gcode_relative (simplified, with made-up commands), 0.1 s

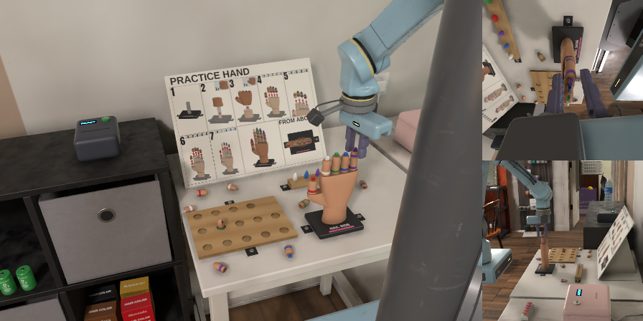R 430 -63 194, 2 -1 -100, -97 -23 -1, 23. Base. Camera -216 359 608, 83 -23 -51, -28 -96 -3

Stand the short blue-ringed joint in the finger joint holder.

G91 G1 X-0.8 Y3.9 Z10.9 A0.0 B0.0 C1.5 S23.2
